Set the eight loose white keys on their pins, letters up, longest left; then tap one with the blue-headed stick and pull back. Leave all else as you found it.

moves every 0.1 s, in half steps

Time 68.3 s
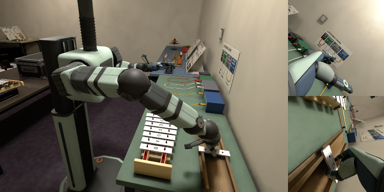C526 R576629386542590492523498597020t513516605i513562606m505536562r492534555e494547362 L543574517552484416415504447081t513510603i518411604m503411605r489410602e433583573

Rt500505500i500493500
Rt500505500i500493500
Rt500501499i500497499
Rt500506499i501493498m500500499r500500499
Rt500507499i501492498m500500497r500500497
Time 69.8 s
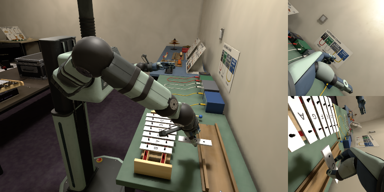C526 R551610380543590493522497598016t513519604i513557606m505538555r492535549e469525348 L543574517552484416415504447081t513510603i518411604m503411605r489410602e433583573

R394498475
R394498477e409492464
R394502475
R396506475
R414512480500498502500
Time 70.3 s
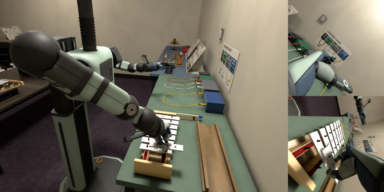C526 R520611374543590494521497598016t513519604i513557606m505538555r492535549e444523339 L543573517552484416415504447081t513510603i518411604m503411605r489410602e433583573

R443520488
R472520494
R490510497
hold
hold
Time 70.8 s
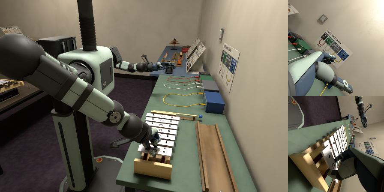C526 R512614373542590494520497598016t513519604i513557606m505538555r492535549e439524337 L543574517552484416415504447081t513510603i518411604m503411605r489410602e434583573

hold
hold
R498502500
R498504502498498500500
R498506502
R498506502
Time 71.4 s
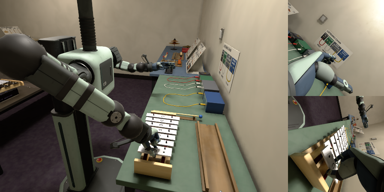C526 R512615373542590494519498598016t513519604i513557606m505538555r492535549e440524337 L543573517552484416415504447081t513510603i518411604m503411605r489410602e433583573

R498508500
R498508500
R498510500
R498510500
R498508500
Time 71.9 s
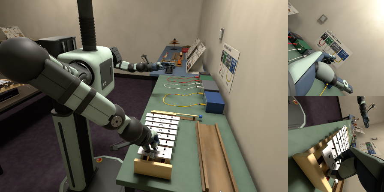C526 R512618373542590494519498598016t513519604i513557606m505538555r492535549e441526337 L543573517552484416415504447081t513510603i518411604m503411605r489410602e433583573

R498508500
R498510500
hold
R498502502
hold
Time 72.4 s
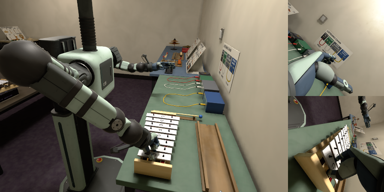C526 R512620373542590494519498598016t513519604i513557606m505538555r492535549e442527336 L543573517552484416415504447081t513510603i518411604m503411605r489410602e433583573

hold
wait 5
R498500500t500503499i501497499
R498498500t500501500i500499500
R498490500t500499500i500501500
R498478500i500501500
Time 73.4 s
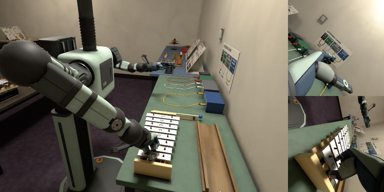C526 R512620373542590494519498598017t513518604i513558606m505538555r492535549e442526336 L543573517552484416415504447081t513510603i518411604m503411605r489410602e433583573

R498460500t500499500i500501500
R498450498t500499500i500502500
R498456498t500498500i500504500m500499503r500499503
R498470500t500499500m500500505r500499504
R498486500m500499506r500499504
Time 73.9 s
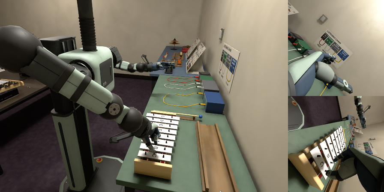C526 R512609373542590494519498598021t513516605i513562606m505537558r492534552e437520339 L543573517552484416415504447081t513510603i518411604m503411605r489410602e433583573

Rr500500503
Rr500500502
Rm500500501
Rr500500501
Rt500498501i500504501
Rt499490501i499512501
Rt500480500i500521499
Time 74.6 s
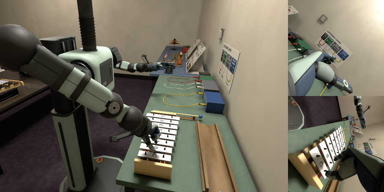C526 R512609373542590494519498598023t513515605i513565606m505536562r492534555e437520339 L543573517552484416415504447081t513510603i518411604m503411605r489410602e434583573

Rt500477498i500521497
Ri501515497
Rt500491498
hold
hold
hold
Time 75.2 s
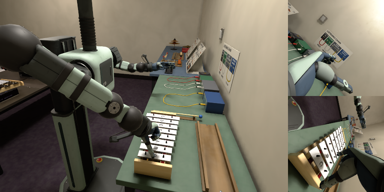C526 R512609373542590494519498598060t512490603i513589604m505536562r492534555e437520339 L543573517552484416415504447081t513510603i518411604m503411605r489410602e434583573

R509498517502500502500t500504501i499496501
R521498539506500504500t500508501i499490500e530506498
R534498564508498505500t500511496i499488495e556506504
R546498585509498509500t500512491i500488491e581500517
R553500597511498511500t500511488i500490488
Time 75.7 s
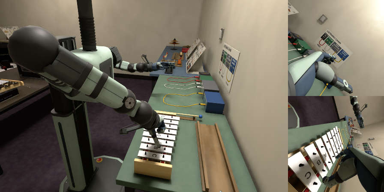C526 R519609385537593499518494598041t513502601i512575600m505536562r492534555e449520341 L543573517552484416415504447081t513510603i518411604m503411605r489410602e434583573

R553498601513498509500t500509490i501491492
R553498603513498509500t501509494i501491496
R551498601513498509500t501510497i501490499
R551498599513498511500t501509499i501490500
R551496599513498511500t501509500i501495500
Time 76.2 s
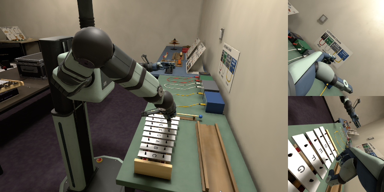C526 R533609412527596509518486597019t514517591i514560592m505536562r492534555e473521353 L543574517552484416415504447081t513510603i518411604m503411605r489410602e433583573

R551498599513498509500t501508500i501495500
R551498599513498509500t499497500i500498499
R551498597511498511500t499494500i500498500
R551498597511498511500t500497500i500498500
R551506597513498509500t501503500
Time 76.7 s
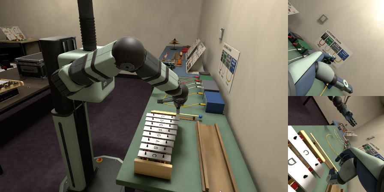C526 R547608439515597519518478596016t513517591i514555592m505536562r492534555e492528370 L543574517552484416415504447081t513510603i518411604m503411605r489410602e433583573

R548516591513498509500
R541540579513500511500t501505500
R532560564511500509500t500501499i500498499
R521560543508498505500t500503498i501496498m500500498r500500498
R510544523506498504500t500502500i500501500m500500501r500499500
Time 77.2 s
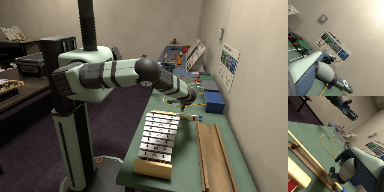C526 R558620459506596528519471594009t514523590i515553591m505536562r492534555e504547386 L544574518552484416415504447081t513510603i518411604m503411605r489410602e433583573

R503522508t500501500i500499500m500500501r500499500
R498506500t500501501i499502501r500500501
hold
Ri500501500
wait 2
R498498496
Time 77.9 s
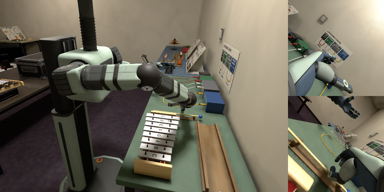C526 R559623460505595529519470594008t514525591i515554591m505536562r492534555e505550387 L543574517552484416415504447081t513510603i518411604m503411605r489410602e433583573

hold
R498498496
hold
hold
hold
R504512494
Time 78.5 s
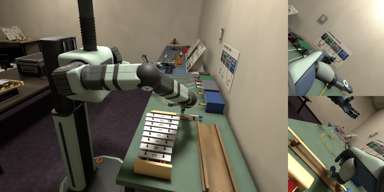C526 R559623460505595529519470594008t514525591i515554591m505536562r492534555e504550387 L543574517552484416415504447081t513510603i518411604m503411605r489410602e433583573

R509526491
R508530493
R504524496
R500516498
R498510498
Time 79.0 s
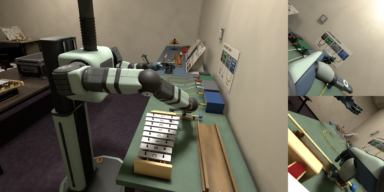C526 R561629458505595529519470594008t514525591i515554591m505536562r492534555e505556388 L543574517552484416415504447081t513510603i518411604m503411605r489410602e433583573

hold
hold
hold
Rt500503499i500497500
Rt500505499i500495500
Rt500504500
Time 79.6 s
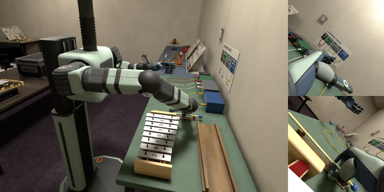C526 R561630458505595529519470594005t514527590i515552592m505536562r492534555e505556388 L543574517552484416415504447081t513510603i518411604m503411605r489410602e433583573

Ri500495500
Ri501495500
Rt500502500i501495500
Rt500503500i501495500
Rt500504500i499500500
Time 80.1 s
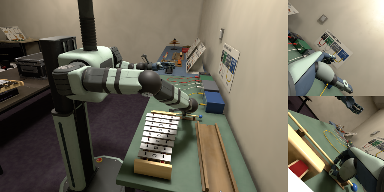C526 R561630458505595529519470594000t514530591i516545592m505536562r492534555e505556388 L543574517552484416415504447081t513510603i518411604m503411605r489410602e433583573

Rt500501499i500499499
Rt501503497i501496497m500500498r500500498
R498490500m500500497
R496472500i501495498r500500497
R492444497500500502500m500500497e493464484
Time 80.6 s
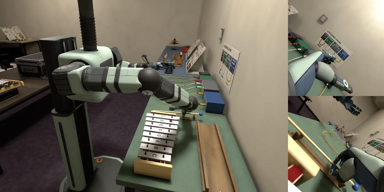C526 R560627458505596529519470594000t515530590i516545592m505536560r492534553e505554388 L543574517552484416415504447081t513510603i518411604m503411605r489410602e433583573

R483418491500498506500m500500497r500500498e489446479
R467408482500494506500t500504499r500500498e482434469
R446414474501494508500m500500497r500500498e471430456
R425438465501494510500e464438446
R411462460501494510500r500501498e460450443
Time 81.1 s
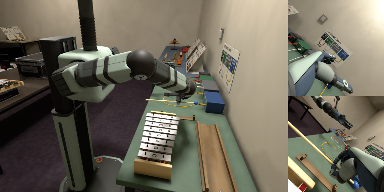C526 R547606452497595530517471594000t515530590i516545592m505537555r492534550e499537377 L543574517552484416415504447081t513510603i518411604m503411605r489410602e433583573

R403478454501492508500m500501498e456458441
R401486453501492508500e454466443
R401486455501494510500e452470445
R399488455499494510500e448474447
R401488455499494510500
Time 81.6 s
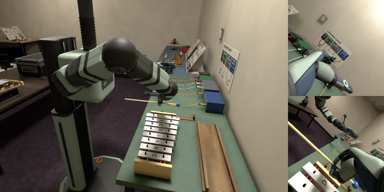C526 R522602442489595530514472595000t515530591i516545592m505537554r492535549e485527361 L543574517552484416415504447081t513510603i518411604m503411605r489410602e433583573

R403488454501494510500
R417490459501494508500
R438492472500496506500
R463494484
R485498493500498502500
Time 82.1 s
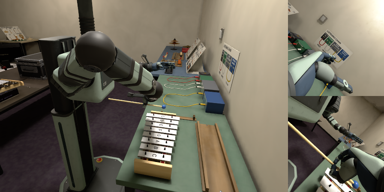C526 R503600433482594530512472595000t515530591i516545592m505537554r492535549e473523351 L543573517552484416415504447081t513510603i518411604m503411605r489410602e433583573

hold
hold
hold
R500568498499506512500
R500618500497514520500
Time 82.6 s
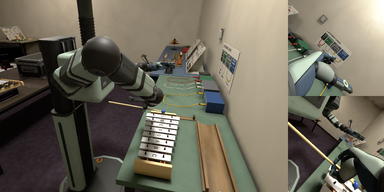C526 R503610433477593530516473595000t515530591i516545592m505538554r492535549e476526352 L543573517552484416415504447081t513510603i518411604m503411605r489410602e433583573

R500536500499510510500
R496424498499504492500
R490408499499502484500 L492496501
R490450501499500488500
R498482500500500494500
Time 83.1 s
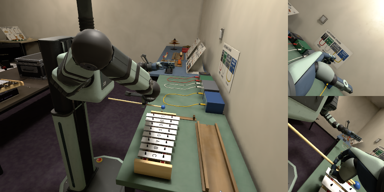C526 R502599433483594530518473595000t514530591i516544592m505538554r492535549e472522351 L543573518552484416415504447081t513510603i518411604m503411605r489410602e433583573

hold
hold
hold
hold
hold
